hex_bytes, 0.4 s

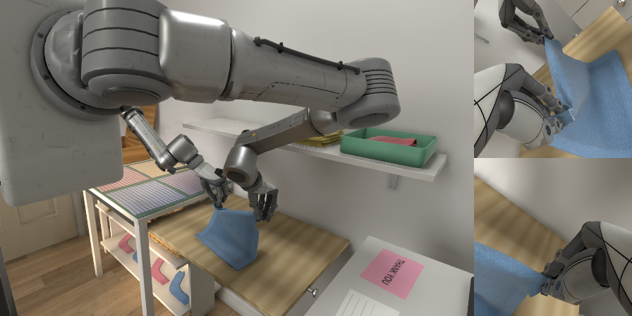R 85 417 767, 5 100 5, 68 -7 73, 0, tips 17 42 135, 26 55 136, 10 55 137, -11 51 132. L -63 436 904, 17 97 18, -89 8 44, 0, tips 19 -50 131, 29 -62 136, 6 -61 136, -11 -54 131. Base. Camera 1299, 1 29 96, 100 -2 0

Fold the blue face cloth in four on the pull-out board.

7D099098377C80083EFFF80080080080080080080080080080080080069676498787671869BFED800800800800800800800800800800800800800800800
